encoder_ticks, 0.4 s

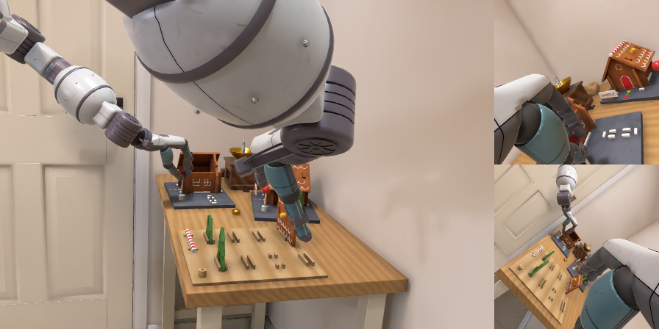R joints -38 114 36 108 -11 37 61, 635 -260 259, 33 34 -88, -12 94 32, 119, tips 21 -14 152, 30 130 154, 6 130 155. L joints 75 86 -92 121 -8 -59 114, 597 538 105, 40 17 -90, -78 -46 -43, 11, tips 21 -41 153, 30 -70 154, 6 -76 154. Torso joints 502. Base. Camera 371 -930 480, 28 93 -22, 96 -27 6
1617,3348,2456,3272,1924,2473,2747,119,21,-14,152,30,130,154,6,130,155,2897,3028,996,3421,1960,1372,3349,11,21,-41,153,30,-70,154,6,-76,154,502,0,0,2048

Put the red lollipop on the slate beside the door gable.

1617,3348,2456,3272,1924,2474,2747,119,21,-14,152,30,130,154,6,130,155,2881,3015,988,3423,1895,1328,3367,0,22,-50,151,30,-67,153,7,-71,152,502,0,0,2048
